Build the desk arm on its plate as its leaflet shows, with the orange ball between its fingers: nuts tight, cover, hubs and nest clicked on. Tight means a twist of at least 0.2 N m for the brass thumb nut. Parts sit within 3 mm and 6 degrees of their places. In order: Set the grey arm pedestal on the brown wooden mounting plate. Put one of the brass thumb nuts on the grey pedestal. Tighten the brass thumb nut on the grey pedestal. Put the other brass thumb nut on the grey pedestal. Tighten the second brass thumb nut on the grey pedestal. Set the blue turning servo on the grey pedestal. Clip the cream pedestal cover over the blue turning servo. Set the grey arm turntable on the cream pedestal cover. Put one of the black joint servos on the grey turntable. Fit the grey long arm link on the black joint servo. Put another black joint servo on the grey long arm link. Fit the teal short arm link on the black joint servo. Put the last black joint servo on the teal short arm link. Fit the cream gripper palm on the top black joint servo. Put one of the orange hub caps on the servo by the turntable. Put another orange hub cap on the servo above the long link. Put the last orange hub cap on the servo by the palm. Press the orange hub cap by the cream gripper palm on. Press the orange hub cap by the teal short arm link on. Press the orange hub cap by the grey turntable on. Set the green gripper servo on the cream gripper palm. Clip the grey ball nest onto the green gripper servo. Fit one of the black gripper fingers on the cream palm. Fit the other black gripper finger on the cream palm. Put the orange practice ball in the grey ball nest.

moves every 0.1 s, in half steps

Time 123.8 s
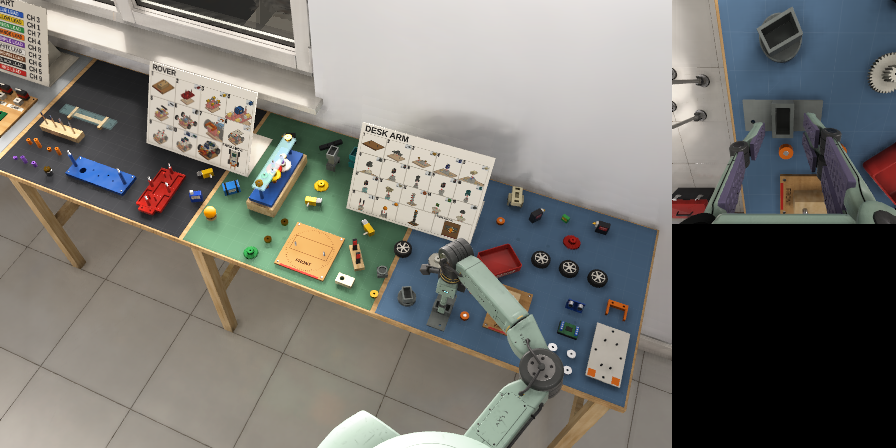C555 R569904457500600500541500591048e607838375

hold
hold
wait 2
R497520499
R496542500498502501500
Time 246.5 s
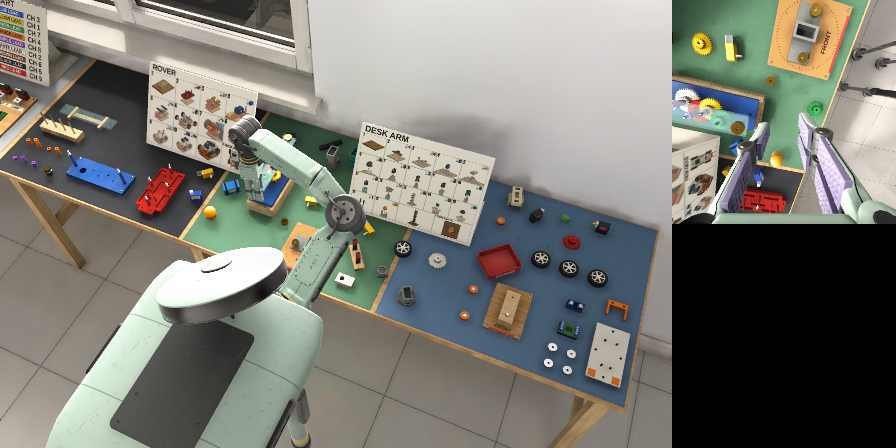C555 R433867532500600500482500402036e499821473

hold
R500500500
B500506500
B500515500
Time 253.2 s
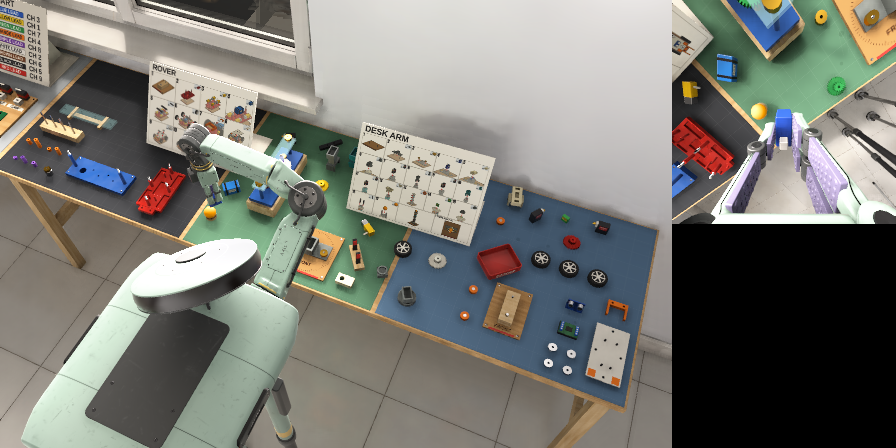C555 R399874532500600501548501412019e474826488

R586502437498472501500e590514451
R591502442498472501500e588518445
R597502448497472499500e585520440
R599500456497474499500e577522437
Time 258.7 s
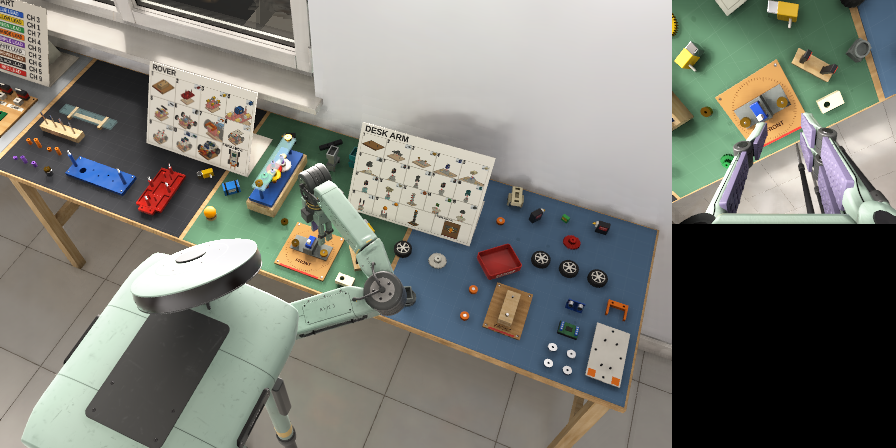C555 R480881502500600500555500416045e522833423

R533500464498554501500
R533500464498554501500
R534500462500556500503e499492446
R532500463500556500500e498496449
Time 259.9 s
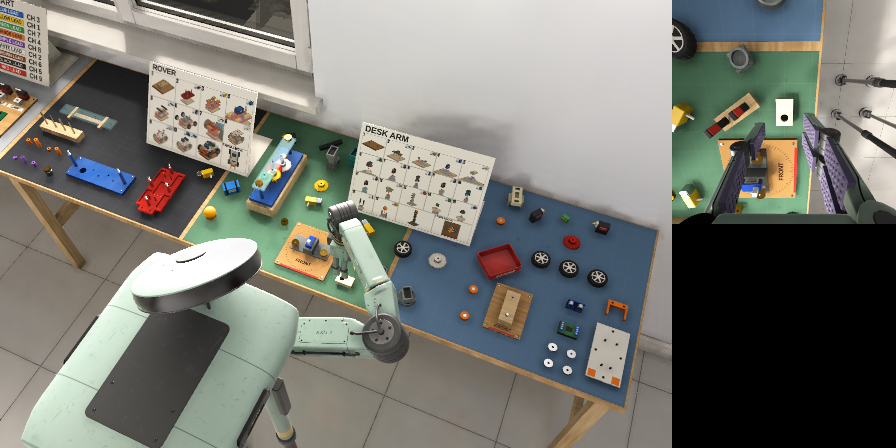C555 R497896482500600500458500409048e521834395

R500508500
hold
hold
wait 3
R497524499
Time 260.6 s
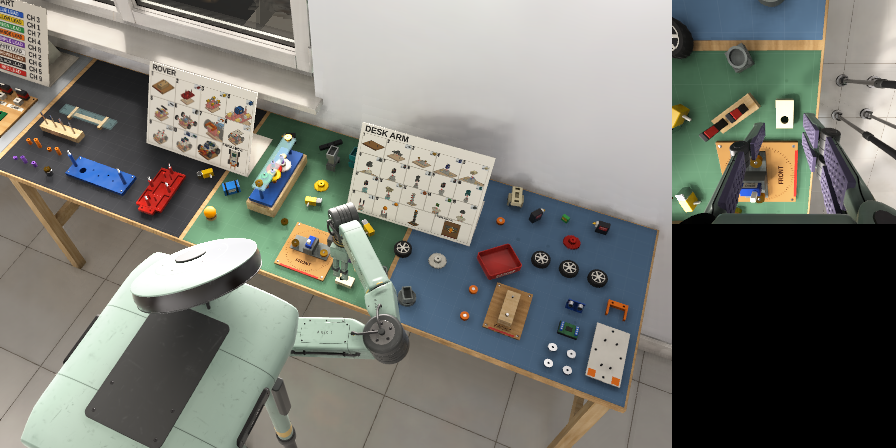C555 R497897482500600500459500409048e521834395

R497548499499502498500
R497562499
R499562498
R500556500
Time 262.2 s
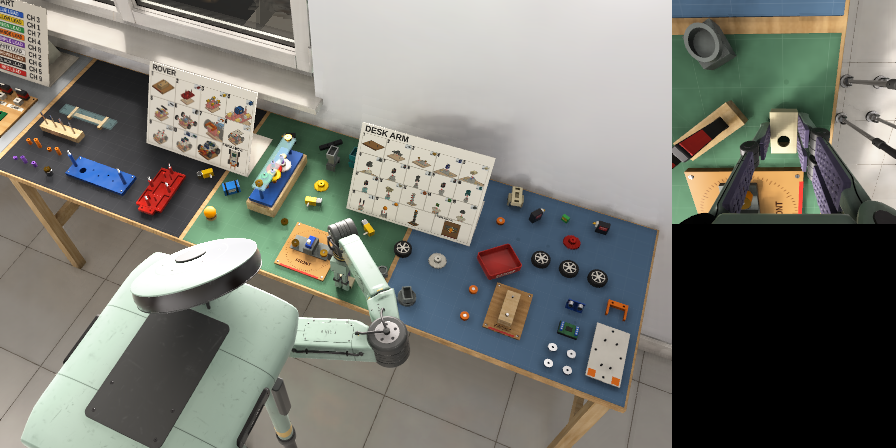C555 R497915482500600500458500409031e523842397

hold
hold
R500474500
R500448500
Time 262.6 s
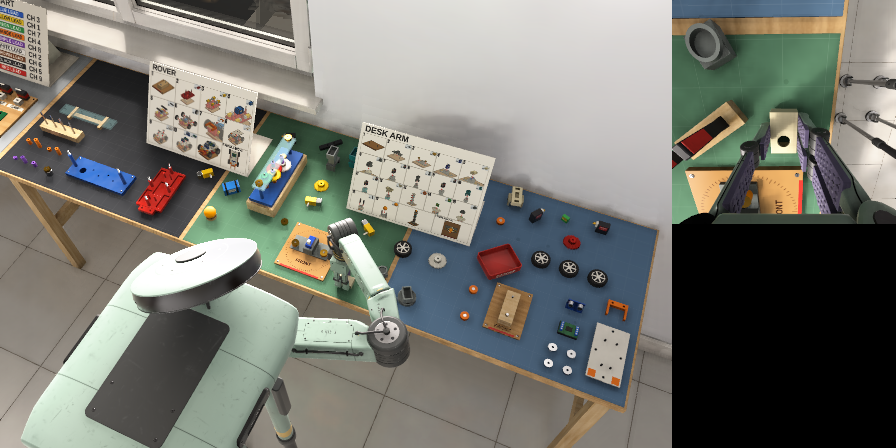C555 R497913482500600500458500409031e523841396

R500424500e493470494
R500410500
R498400501498498501500
R495402504498492501500
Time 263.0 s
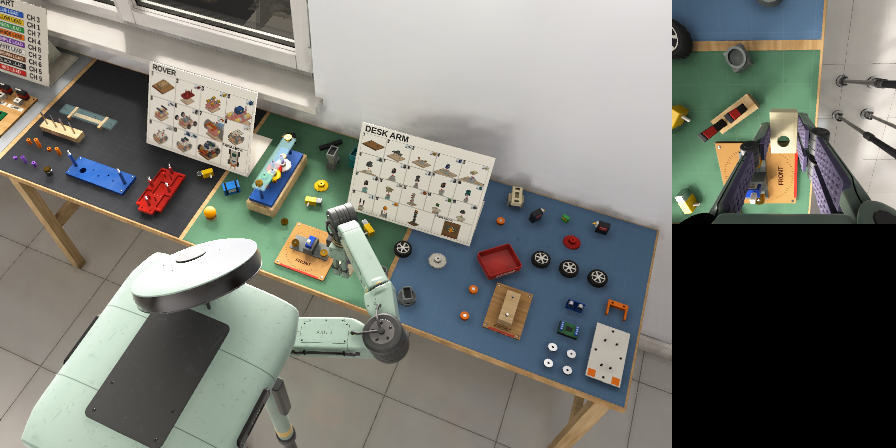C555 R496894482501600500458500409031e521833395

R487418516500476500500
R477442527500460500500
R470466537498450501500
R468488537498446501500e511512556
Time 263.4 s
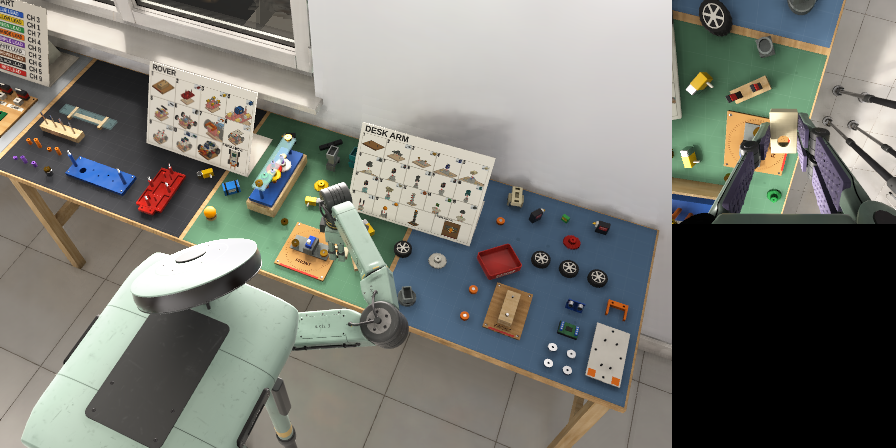C555 R492880487500600500484500401031e520828402

R470500537500446500500
R467502536502446499500
R467500536500446500500
R470500537500446500500
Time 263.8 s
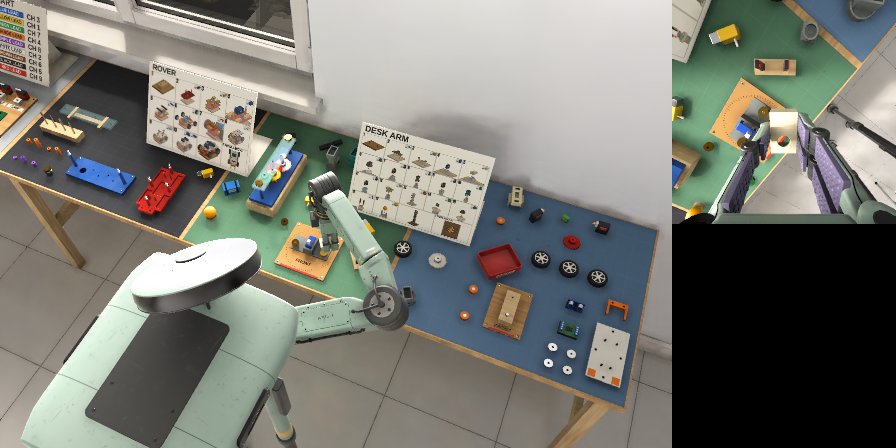C555 R485880495501600499525499403031e522831414

R468502537501444502500
R468502537503444501500
R469500535502448499500
R467500536500446500500
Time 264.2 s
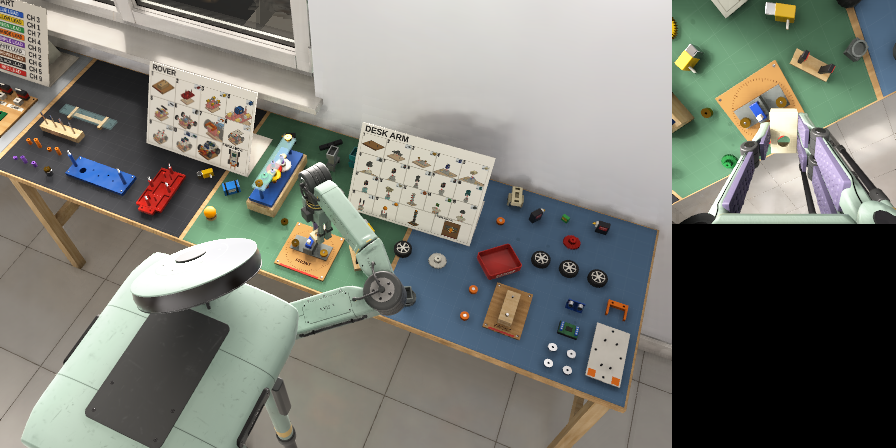C555 R478881503500600500562500421031e522833425

R468504537500446500500
R470512537502448499500e495524550
R473538529502456499500
R480562524500466500500
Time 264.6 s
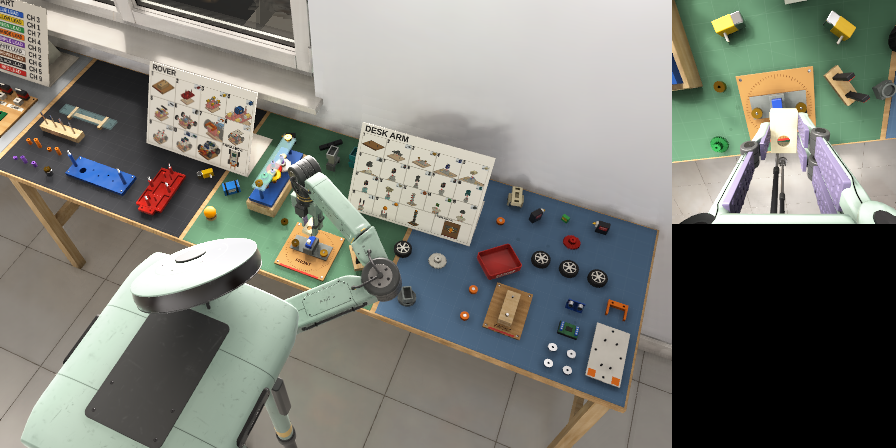C555 R472884511501600500587499451031e521838437

R488566514501480502500
R497552503
R500528500502498499500
hold
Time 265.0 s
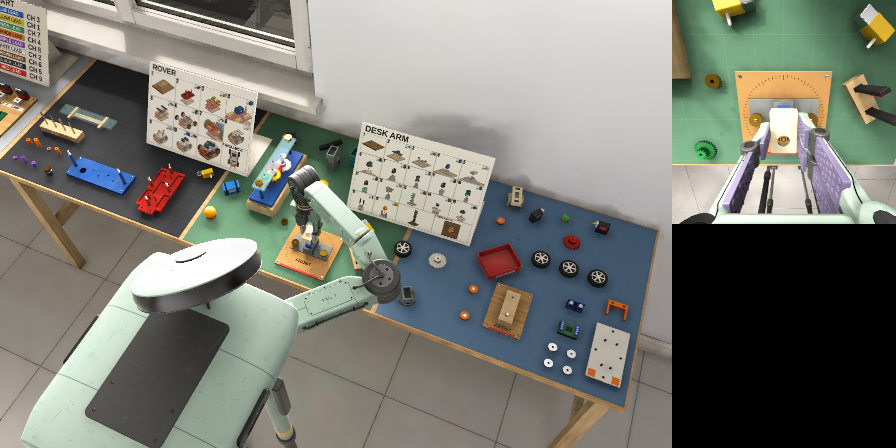C555 R470896513500600500591500459031e521844438

hold
hold
hold
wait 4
R500510500
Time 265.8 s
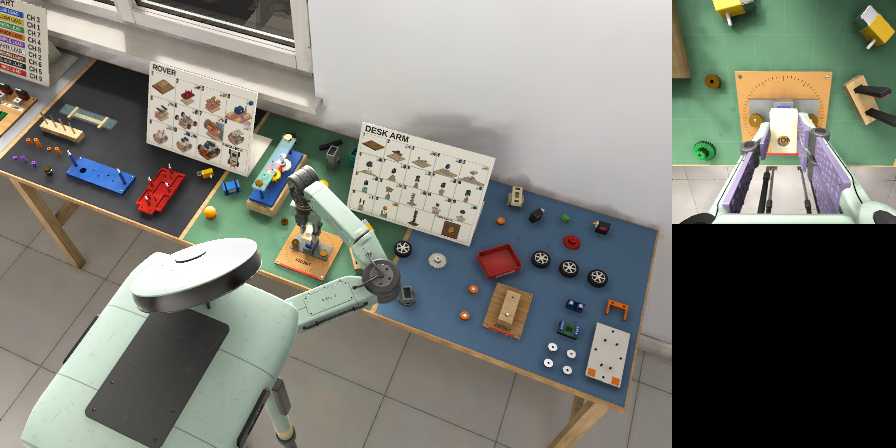C555 R470896513501600500591500459031e521844438

R500522500
R500524500500502500500
R500520500
R500522500
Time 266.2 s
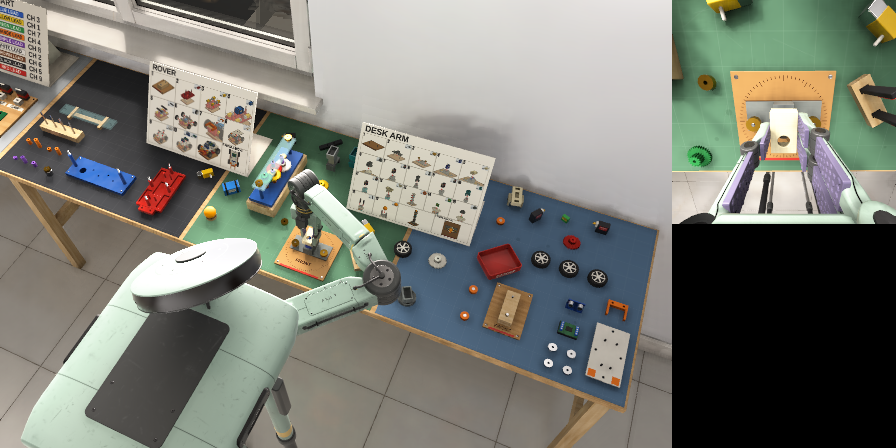C555 R470900513501600500591500459031e521846439

R500524500
R499524498
R499520498
R500516500
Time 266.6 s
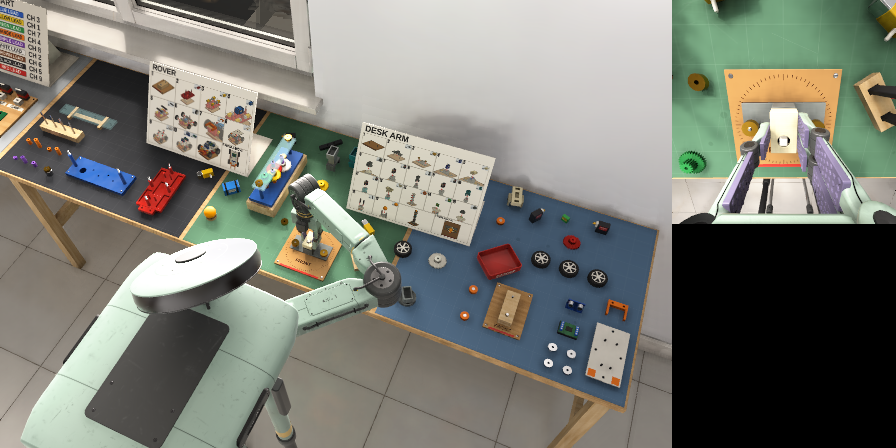C555 R470905513501600500591500459031e522848438

hold
R500500500
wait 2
R500506500
R500510500
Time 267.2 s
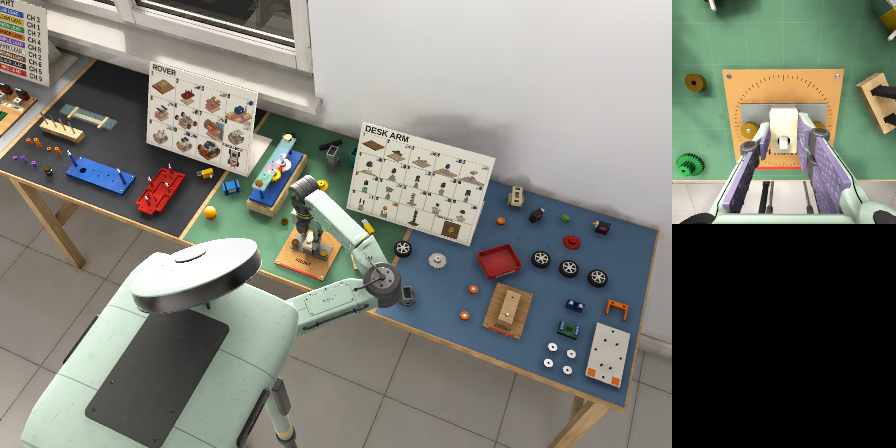C555 R470906513501600500591500459031e522848438

R500516500
R500520500
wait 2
R501514502
R500510500
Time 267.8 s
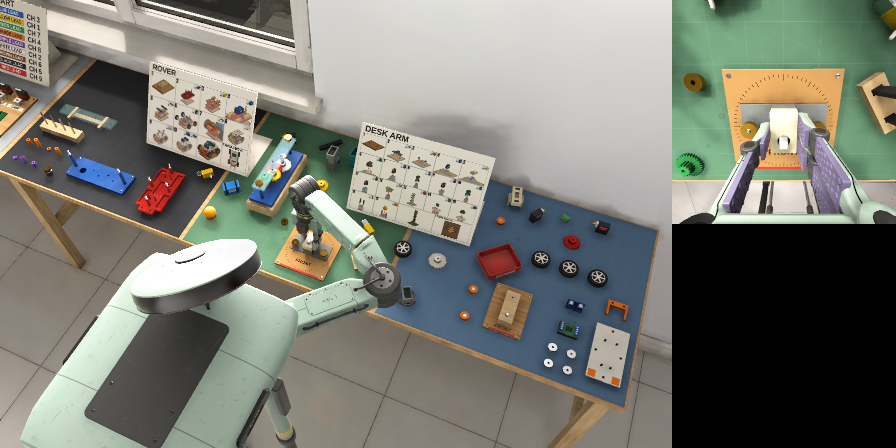C555 R470906513500600500591500459031e522848439

R500504500
R500500500
R501496502
R501494502
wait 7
R500496500
R501498502
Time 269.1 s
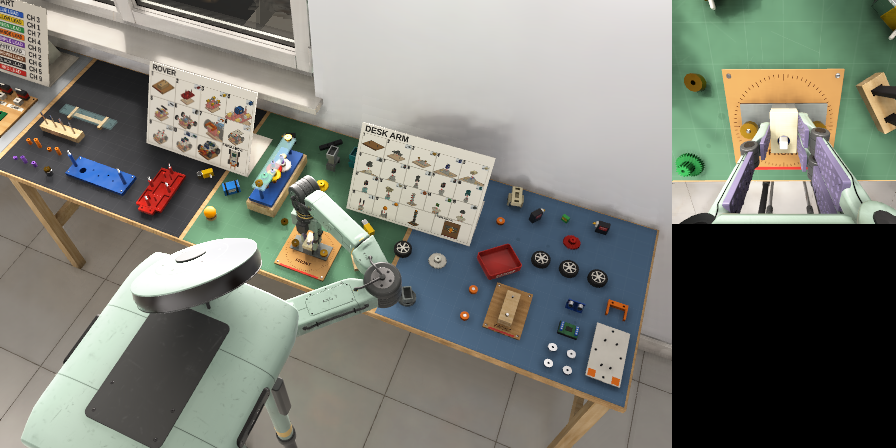C555 R470906513500600500591500459031e522848438

R501500502
hold
hold
R500500500500500500512
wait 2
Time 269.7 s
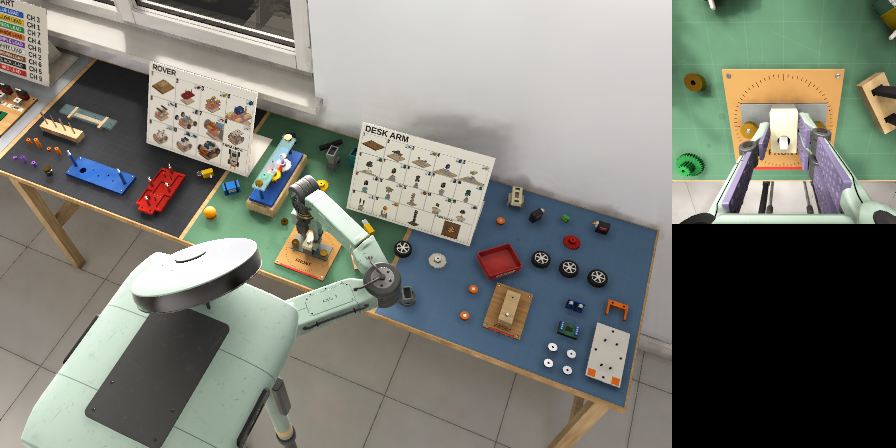C555 R470906513500600500591500459036e522848438

hold
hold
hold
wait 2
R500474500
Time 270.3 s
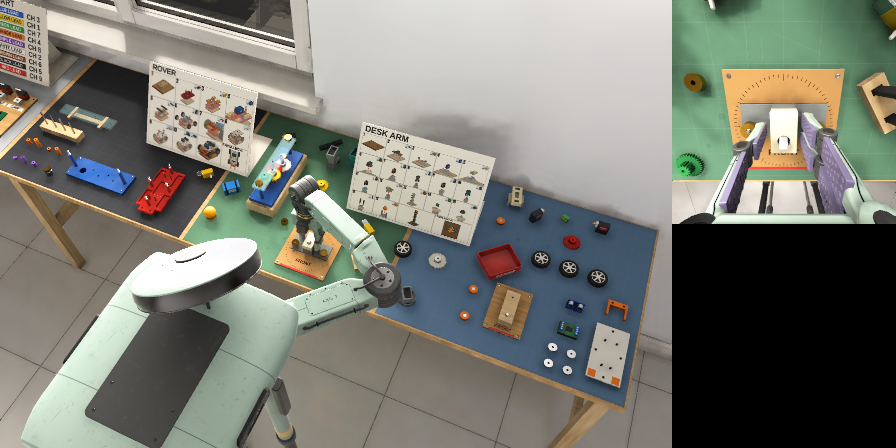C555 R470905513500600500591500459043e522848438

R500446500
R504422498e497466497
R510412493500498500500e497466493
R531418480500494500500e502464469
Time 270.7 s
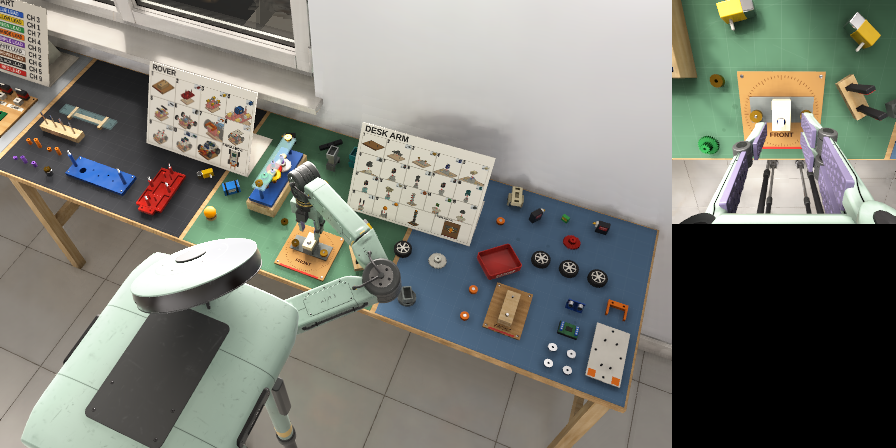C555 R472888512500600501592500460043e521841437

R555436466500490500500e505452439
R574464455498486501500e509466420
R585486449498484501500
R586498446500484500500e508498412
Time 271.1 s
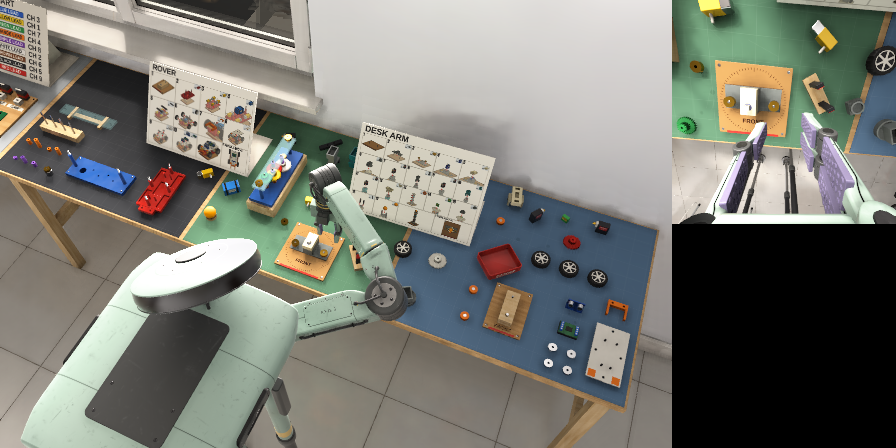C555 R488881502500600500595500470043e523836422

R588500445500484500500e500486409
R587500444500484500500e497494416
R588500445499484498500e497510427
R588500445499484498500e496514434
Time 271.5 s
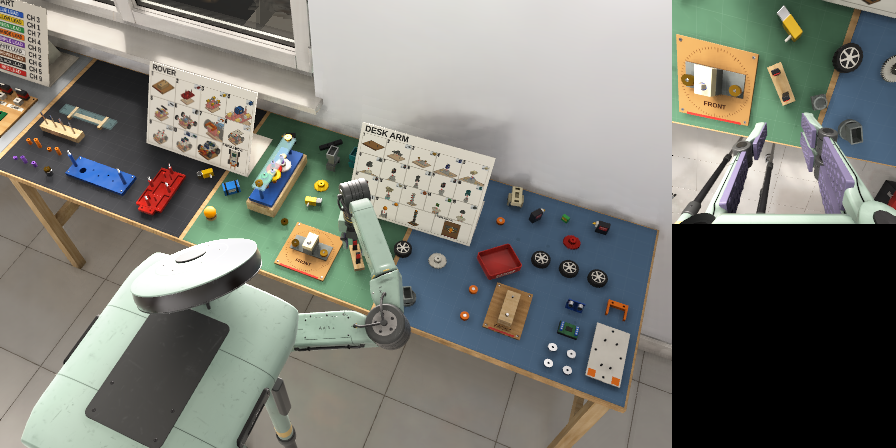C555 R507881489500600501598500482043e523836403

R586500446498484501500e487490434
R584500447498484501500e485486439
R588500445499484498500
R586502446499484498500
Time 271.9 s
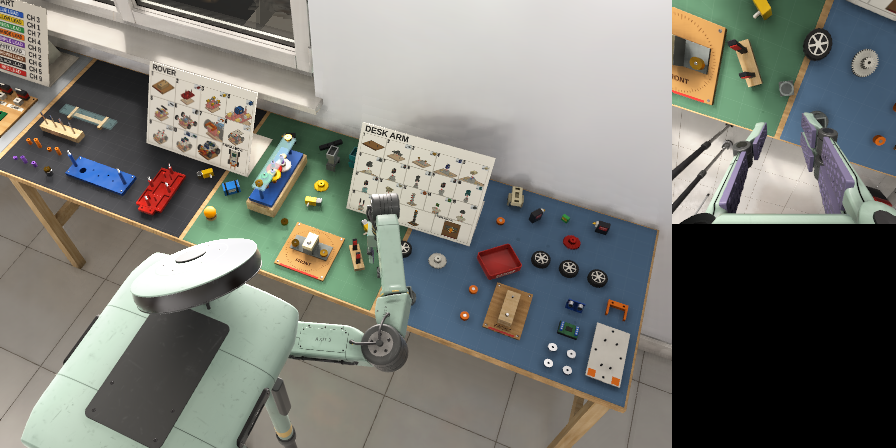C555 R526881477500600500600500494043e520835390

R586506446499484498500
R577524452499484498500
R567548458499486498500
R543570473
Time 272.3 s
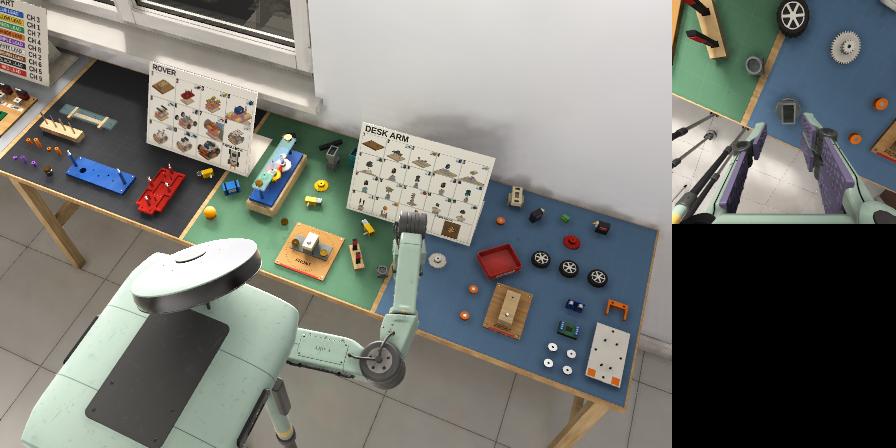C555 R542889467500600500600500505043e519841382

R519578488500498500500
R506570498
R500552500
R498530501
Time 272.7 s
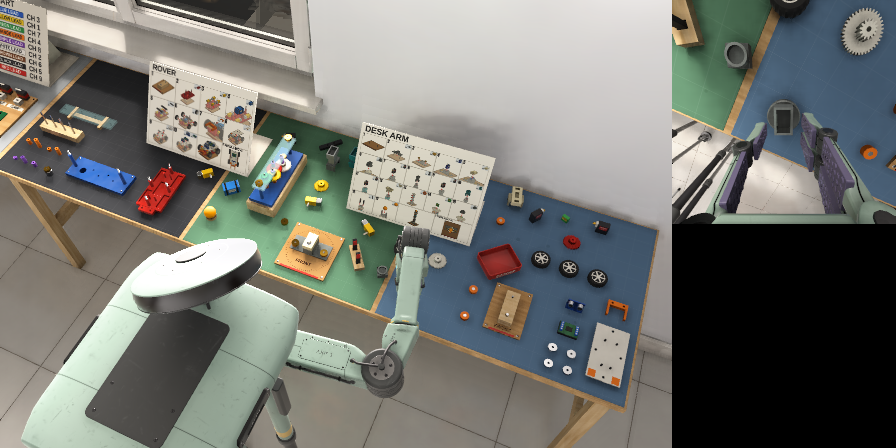C555 R543902467499600500600501505043e519848380

hold
hold
hold
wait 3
R500520500
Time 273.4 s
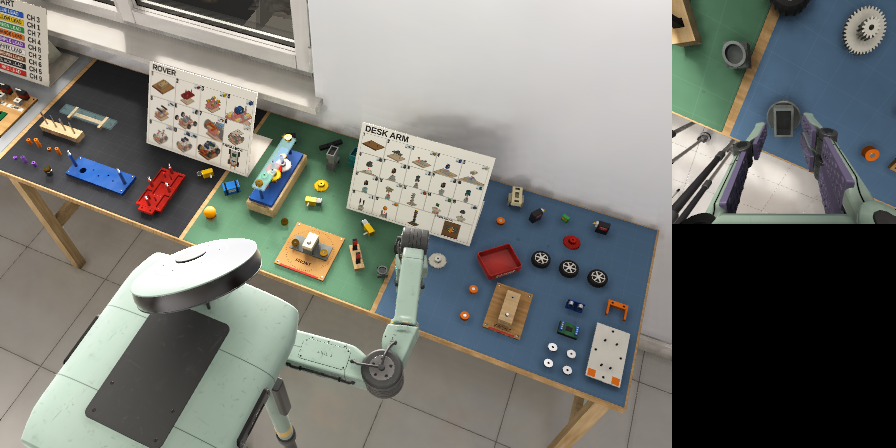C555 R543903467500600500600500505043e519849380

R499538503
R498544501
R500536500
R500522500
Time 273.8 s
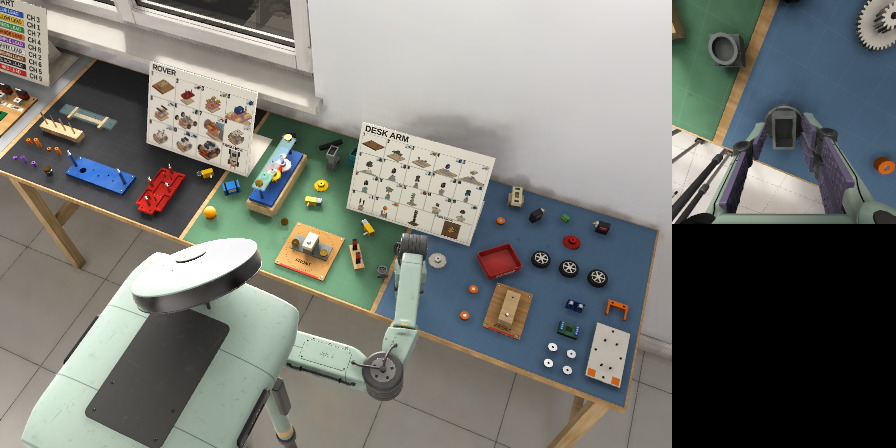C555 R543911467500600500600500505043e519853380

hold
hold
R500498500499500498473
hold
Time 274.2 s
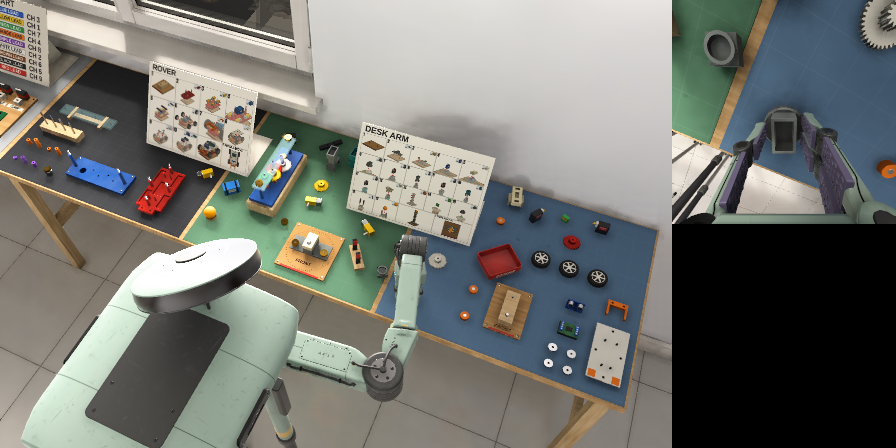C555 R543912467500600500600500505043e519853380

R500500500500500500500
hold
hold
hold
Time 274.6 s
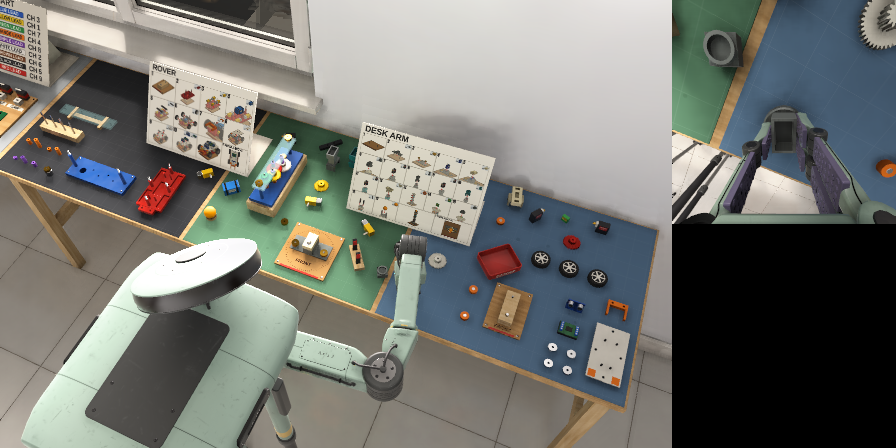C555 R543912467500600500600500505028e519853380

hold
hold
hold
hold
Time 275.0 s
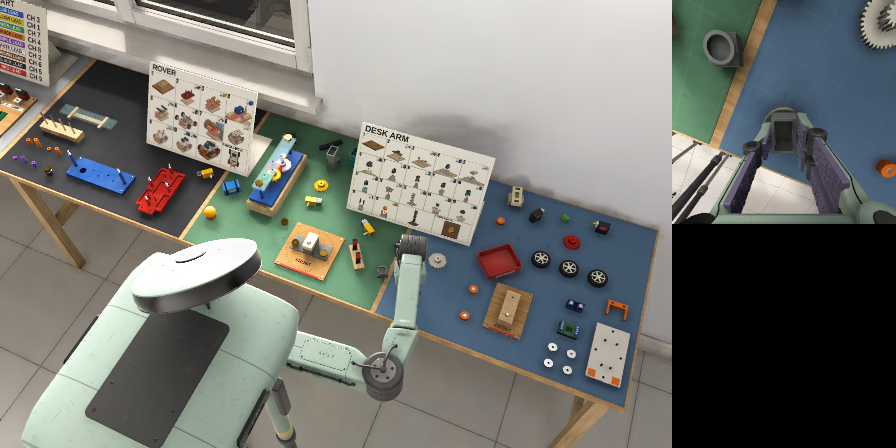C555 R543912467500600500600500505027e519853380

R500472500
R500440500
R500414500
R498400501
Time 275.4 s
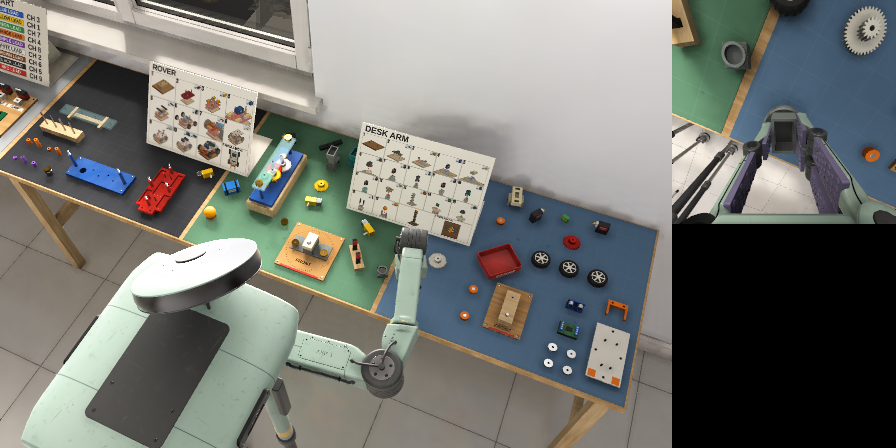C555 R543900467500600500600500505027e519847380

R492394501500496500500
R479398507500490500500e489426509
R448424516498478501500e489434511
R420454525498466501500e497466512
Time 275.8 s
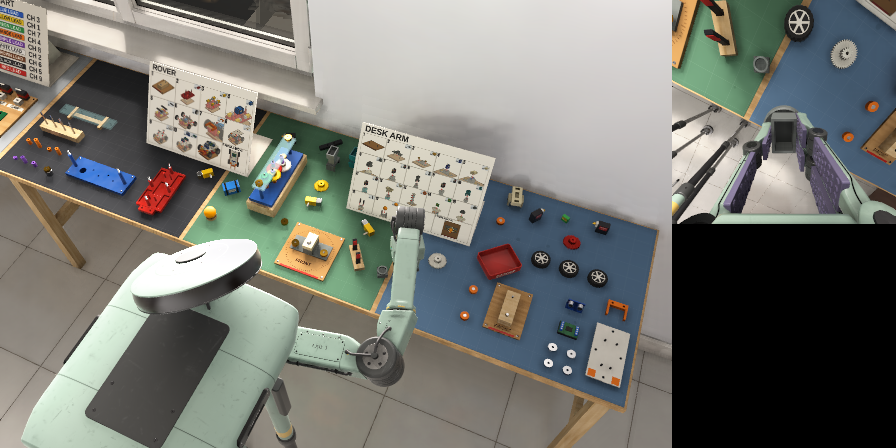C555 R537880469501600500599499514027e517833382

R401480529501458502500e502488514
R397494529501456502500
R395500529501456502500
R396502531499456503500
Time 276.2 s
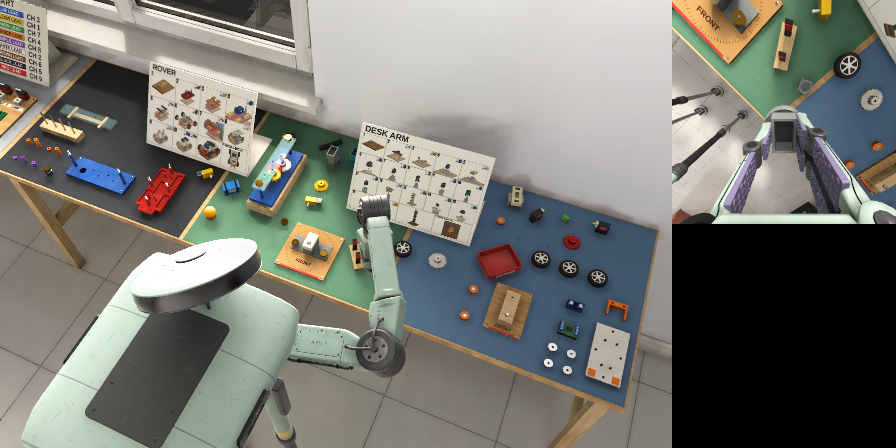C555 R515877475501600500590499544027e518831386

R394502532499454503500
R396502531500454500500
R393502530501454502500
R393502530501454502500
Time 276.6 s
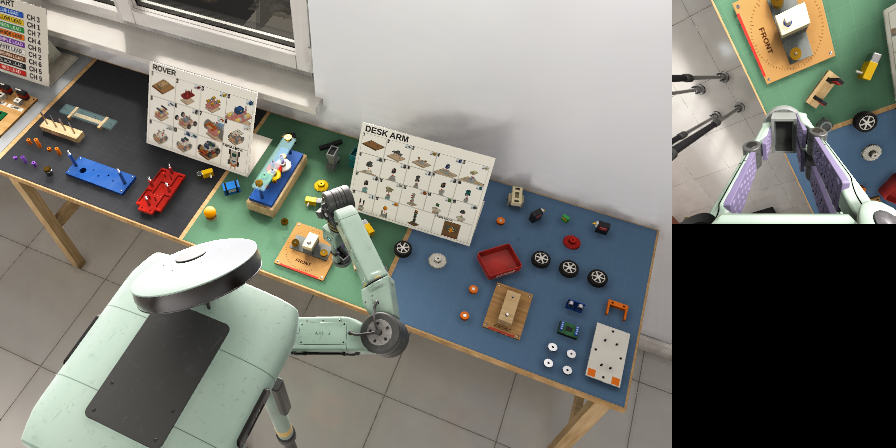C555 R492877482501600500569500572027e521830397

R394500532501456502500
R394500532501456502500
R396502531501456502500
R398500530501456502500
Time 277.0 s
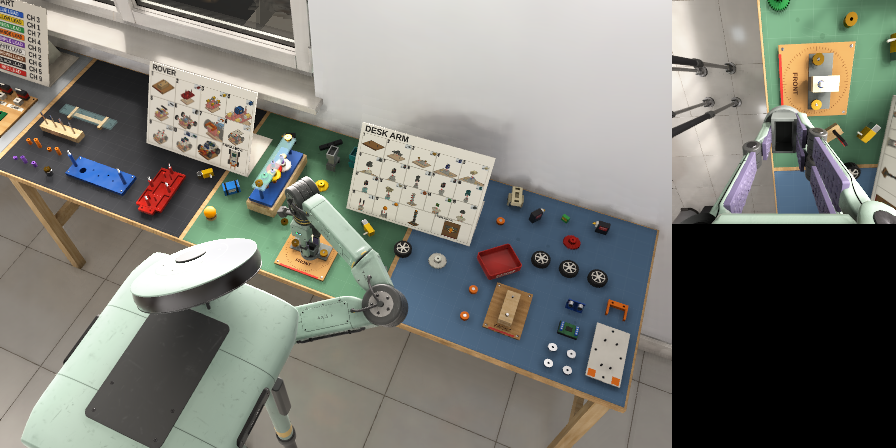C555 R469877488501600500541500591027e521828416

R393500530500454500500
R393500530500456500500e479502615
R396500531501456502500e472508614
R396500531501456502500e459502613
